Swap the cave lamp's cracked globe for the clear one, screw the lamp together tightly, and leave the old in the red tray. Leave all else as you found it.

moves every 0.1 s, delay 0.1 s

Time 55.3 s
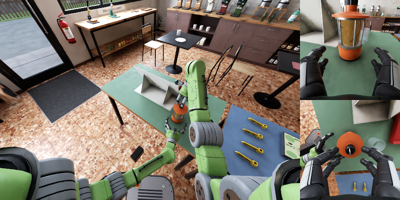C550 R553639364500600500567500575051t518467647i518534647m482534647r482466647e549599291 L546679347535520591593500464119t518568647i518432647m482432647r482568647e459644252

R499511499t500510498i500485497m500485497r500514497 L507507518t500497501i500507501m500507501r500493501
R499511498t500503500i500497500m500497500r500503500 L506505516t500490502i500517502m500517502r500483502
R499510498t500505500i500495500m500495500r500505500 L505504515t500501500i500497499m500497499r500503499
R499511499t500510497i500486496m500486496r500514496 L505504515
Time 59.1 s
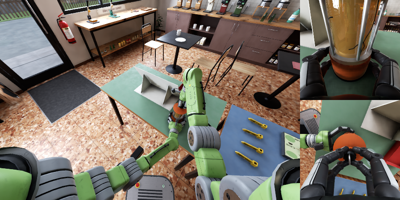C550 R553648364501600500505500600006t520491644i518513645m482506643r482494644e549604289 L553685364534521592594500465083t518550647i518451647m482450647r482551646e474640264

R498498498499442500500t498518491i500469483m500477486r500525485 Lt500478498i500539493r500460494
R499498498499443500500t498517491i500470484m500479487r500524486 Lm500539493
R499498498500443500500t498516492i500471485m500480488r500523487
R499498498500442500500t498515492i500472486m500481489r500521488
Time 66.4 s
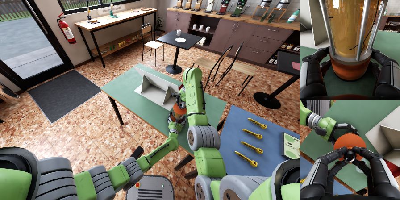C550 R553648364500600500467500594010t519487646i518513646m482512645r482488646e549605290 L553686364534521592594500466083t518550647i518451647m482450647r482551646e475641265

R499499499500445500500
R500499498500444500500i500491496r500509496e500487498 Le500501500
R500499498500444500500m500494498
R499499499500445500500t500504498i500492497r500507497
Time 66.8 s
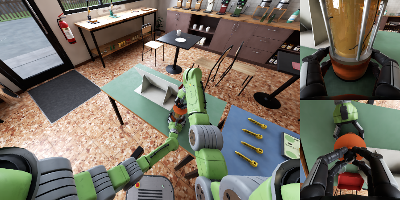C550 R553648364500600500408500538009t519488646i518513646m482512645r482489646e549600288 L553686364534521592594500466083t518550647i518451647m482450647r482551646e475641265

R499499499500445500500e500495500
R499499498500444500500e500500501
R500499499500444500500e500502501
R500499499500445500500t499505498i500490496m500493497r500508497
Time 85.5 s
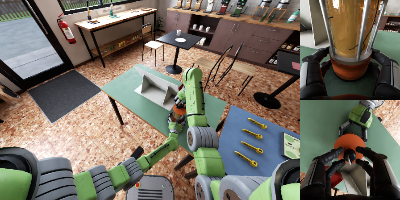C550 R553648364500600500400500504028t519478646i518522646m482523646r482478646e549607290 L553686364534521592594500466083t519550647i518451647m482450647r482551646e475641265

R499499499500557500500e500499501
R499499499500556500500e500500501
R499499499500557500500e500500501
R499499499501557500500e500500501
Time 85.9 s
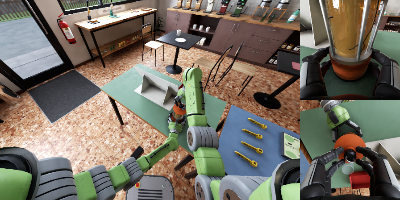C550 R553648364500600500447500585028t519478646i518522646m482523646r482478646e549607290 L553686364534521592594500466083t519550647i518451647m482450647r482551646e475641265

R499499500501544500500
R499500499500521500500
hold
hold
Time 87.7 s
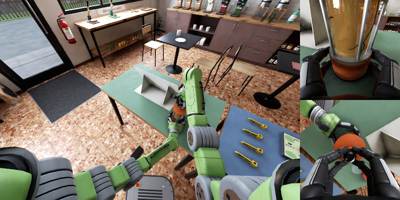C550 R553648364500600500443500582007t519489645i518512645m482511646r482487645e549605289 L553686364534521592594500466083t518551647i518451647m482450647r482551647e475641265

R499498499500445500500t500506497i500490496m500489495r500511495e500486498 Le501501501
R499498499500444500500
R499498499500443500500
R499498499500444500500
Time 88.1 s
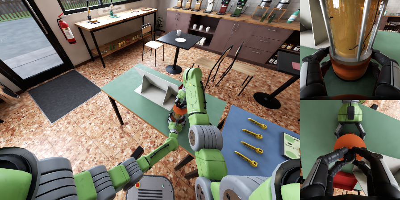C550 R553648364500600500401500512007t519489645i518512645m482511646r482487645e549600288 L553686364534521592594500466083t518551647i518451647m482450647r482551647e475641265

R499498499500444500500i500489496m500488495r500513495
R499498500500444500500t499507498m500487495e500495501
R499498500500444500500t499507497i500489495e500499502
R499498499500444500500e500501502
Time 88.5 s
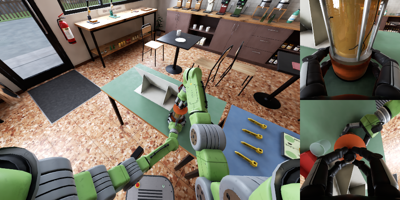C550 R553648364500600500419500441007t519489645i518512645m482511646r482487645e549597288 L553686364534521592594500466083t518551647i518451647m482450647r482551647e475641265

R499498499500444500500t500506498i500490496m500488495r500511496
R499498500500444500500t500505498i500491496m500490495r500510496e500498501
R499498500500444500500t500504499i500492497m500491496r500509497e500502502
R499498499500444500500i500493497m500492496r500508497
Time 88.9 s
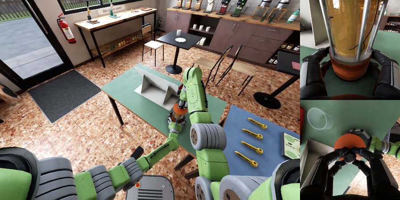C550 R553647364500600500490500400007t519489645i518512645m482511646r482487645e549597288 L553686364534521592594500466083t518551647i518451647m482450647r482551647e475641265

R499498499500444500500t499503499i500494498m500492497e500500501 Le500499500
R499498500500444500500t499502499m500493497r500507498
R499499500501444500500i500495498m500494498r500506498e500500501
R499499499500445500500t500502499i500496498r500505498e500503501 Le501498501
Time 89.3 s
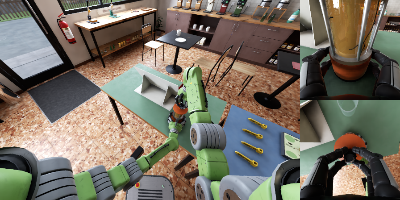C550 R553647364500600500568500427008t519489646i518512645m482512646r482487645e549596288 L553685364533521592594500466083t518551647i518451647m482450647r482551647e475641265

R499499499500444500500t500502499m500494498
R499500499500457500500e500501501
R499500499500479500500m500493497r500506498
R499499499t499503499i500494498m500492497r500507497
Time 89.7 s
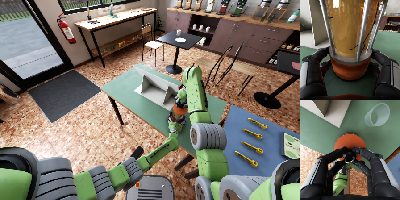C550 R553647364500600500600500498008t519488646i518512645m482512646r482487646e549597288 L553685364534521592594500466083t518551647i518451647m482450647r482551647e475641265

Ri500495498m500493497
Rt500504499i500494498m500492497r500508497
Rt500503499i500495499m500493498r500506498
R499500499m500493497
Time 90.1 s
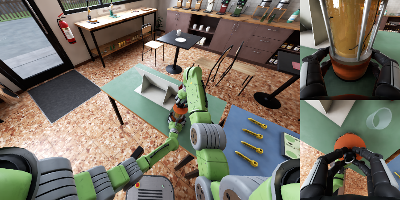C550 R553647364500600500600500500008t519488646i518512645m482512646r482487645e549597288 L553685364534521592594500466083t518551647i518451647m482450647r482551647e475641265

Ri500495498r500507497
hold
hold
hold
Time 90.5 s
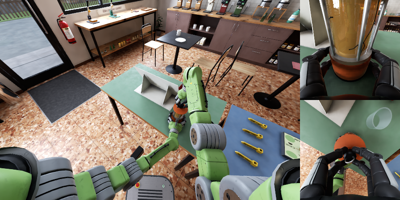C550 R553647364500600500600500500008t519488646i518512645m482512646r482487645e549597288 L553685364534521592594500466083t518551647i518451647m482450647r482551647e475641265

R499497499
R499494499
R499489499
R499482499
R506482492500501500500e503494498
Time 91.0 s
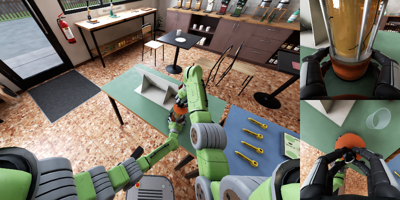C550 R553645364500600500600500500008t519488646i518512645m482512646r482487645e549596288 L553685364534521592594500466083t518551647i518451647m482450647r482551647e475641265

R518489480500503500500e507505487 Le500500500
R529503470500504500500t499504498i501494498m501492497e510517478 Le500499501
R534519465499505500500t499505498i501493497m501491497r501509497e511528474 Le501498501
R535533464499505500500i501491496m501489496r501510496e509532472 Le501498501
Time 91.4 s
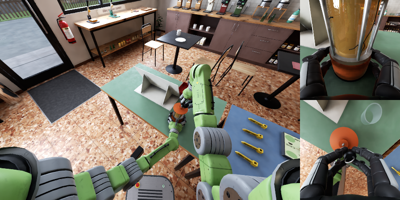C550 R560640357500600501600500496008t519488646i518512645m482512646r482487645e552597282 L553685364534521592594500466083t518551647i518451647m482450647r482551647e475640265

R532540466499505500500t500506497i501491496e507531472 Le501498501
R529544468499505500500t500504498i501493497m501491496r501508497
R527547471499504499500t500503499i501496499m501493498r501506498
R526549472500504499500
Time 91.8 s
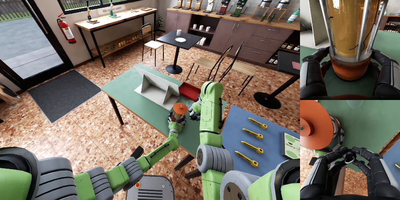C550 R576660341499600500599501488007t519488645i518512645m482512646r482487645e555614267 L553685364534521592594500466083t518551647i518451647m482450647r482551647e475640265

R525549473500504499500i501495498m501493497r501507497
R521544477500503500500t499505498i501493497m501491496r501509496
R514535484500502500500i501491496m501489495r501510496
R507528491t499506498r501511496
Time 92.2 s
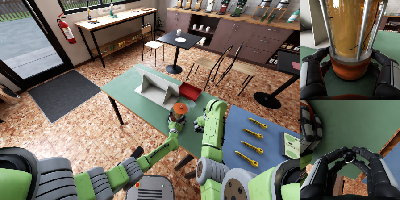C550 R586680331499600500599501483008t519488646i518512645m482512646r482487645e555623260 L553685364534521592594500466083t518551647i518451647m482450647r482551647e475640265

R502523496i501491497m501489496
R500515499t500506497i501492497
R499506499i501492497m501489496
Rt500504498i501494498m501491497r501508497
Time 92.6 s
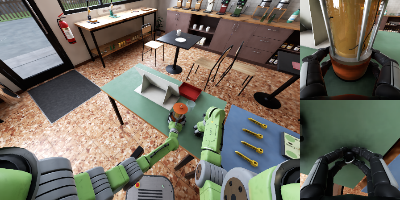C550 R587688330499600500598500483007t518489646i518512645m482512646r482488645e555625260 L553685364534521592594500466083t518551647i518451647m482450647r482551647e475640265

R499499499t499503499i501495498m501493497r501506497
Ri501495498m501493497
Rt500502499i500498499m500496499r500503499
R499500499t500501500i500499500m500499500r500501500
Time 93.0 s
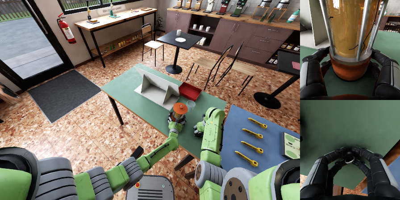C550 R587689330500600500598500483008t518488646i518512645m482512646r482487645e555626260 L553685364534521592594500466083t518551647i518451647m482450647r482551647e475640265

Rt500499500i500501500m500501500r500499500
R499499499t500498500i500502500m500502500r500499500
Rt500498500i500502500m500502500r500498500
R500498500t500497500i500503500m500503500r500497500
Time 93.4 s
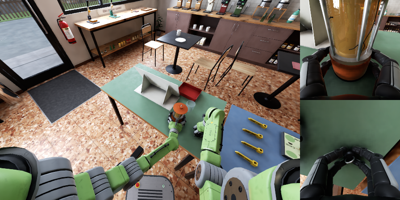C550 R587689330500600500598500483011t519487646i518514645m482514646r482486646e555626260 L553685364534521592594500466083t518551647i518451647m482450647r482551647e475640265

R500495500t500490500i500510500m500511500r500490500
R499490499t500484501i500515501m500517500r500485501
R499484499t500481501i500519501m500519500r500481501
R499478500t500481501i500520501m500519500r500480501
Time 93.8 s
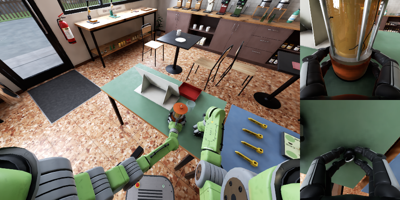C550 R587687330500600500598500483028t519478646i518521646m482522646r482478646e555625260 L553685364534521592594500466083t518551647i518451647m482450647r482551647e475640265

R497476501t500482500i500520500m500519500r500480500
R494475503500501500500t500482500i500520500m500519500r500480500
R491473507t500482500i500520500m500520500r500481500
R488472511500502500500t500485500i500516500m500516500r500485500
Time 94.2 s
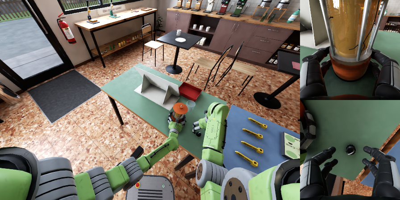C550 R586675331500600501598500482080t519452647i518547647m482547647r482452647e555620261 L553685364534521592594500466083t518551647i518451647m482450647r482551647e475640265

R486472513
R486472513499502500500
R486472513499502500500
R485472513500502500500
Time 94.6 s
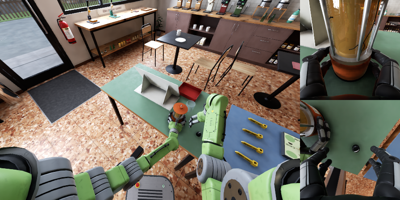C550 R581665336500600500598500479104t519440647i518560647m482560647r482440647e555616265 L553685364534521592594500466083t518551647i518451647m482450647r482551647e475640265

R485473513500502500500
R486473513500502500500
R485473515500502500500
R483475516500502500500
